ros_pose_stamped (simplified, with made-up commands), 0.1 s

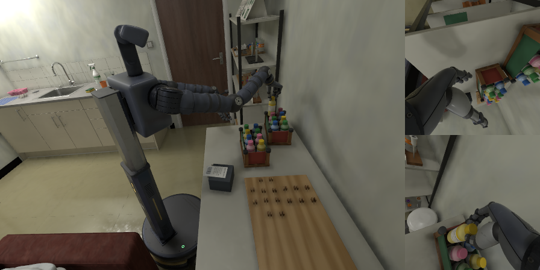R 779 -289 1035, 0 0 -100, 99 -15 0, 20, tips 14 29 124, 24 63 126, 6 65 125, -10 43 56, -22 42 51. L 575 -93 972, -28 -96 7, 9 5 99, 96, tips 15 12 123, 21 -106 124, 4 -106 125, -13 -107 122, -28 -104 102. Base. Camera -310 -907 1572, 51 67 -54, 73 -67 -13
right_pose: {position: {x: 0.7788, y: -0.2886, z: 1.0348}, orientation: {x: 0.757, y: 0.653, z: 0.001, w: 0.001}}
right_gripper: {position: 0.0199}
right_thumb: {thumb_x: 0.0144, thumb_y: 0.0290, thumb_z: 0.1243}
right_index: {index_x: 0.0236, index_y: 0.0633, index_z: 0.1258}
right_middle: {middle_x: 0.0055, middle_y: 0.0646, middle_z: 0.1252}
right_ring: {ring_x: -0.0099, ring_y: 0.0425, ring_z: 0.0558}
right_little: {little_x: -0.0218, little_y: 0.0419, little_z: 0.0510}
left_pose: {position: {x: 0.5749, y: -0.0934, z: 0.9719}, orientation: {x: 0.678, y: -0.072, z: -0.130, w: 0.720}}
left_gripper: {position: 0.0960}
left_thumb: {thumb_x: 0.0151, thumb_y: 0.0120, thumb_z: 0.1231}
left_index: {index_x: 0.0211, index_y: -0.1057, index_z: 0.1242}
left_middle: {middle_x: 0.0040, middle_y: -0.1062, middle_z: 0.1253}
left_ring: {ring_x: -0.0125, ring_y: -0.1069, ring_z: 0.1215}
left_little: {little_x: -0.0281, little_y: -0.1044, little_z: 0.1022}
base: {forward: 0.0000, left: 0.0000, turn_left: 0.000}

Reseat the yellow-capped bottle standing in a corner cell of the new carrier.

right_pose: {position: {x: 0.7788, y: -0.2884, z: 1.0349}, orientation: {x: 0.757, y: 0.653, z: 0.001, w: 0.001}}
right_gripper: {position: 0.0051}
right_thumb: {thumb_x: 0.0167, thumb_y: 0.0472, thumb_z: 0.1191}
right_index: {index_x: 0.0220, index_y: 0.0529, index_z: 0.1227}
right_middle: {middle_x: 0.0054, middle_y: 0.0562, middle_z: 0.1221}
right_ring: {ring_x: -0.0100, ring_y: 0.0428, ring_z: 0.0555}
right_little: {little_x: -0.0215, little_y: 0.0419, little_z: 0.0509}
left_pose: {position: {x: 0.5748, y: -0.0935, z: 0.9719}, orientation: {x: 0.678, y: -0.072, z: -0.130, w: 0.720}}
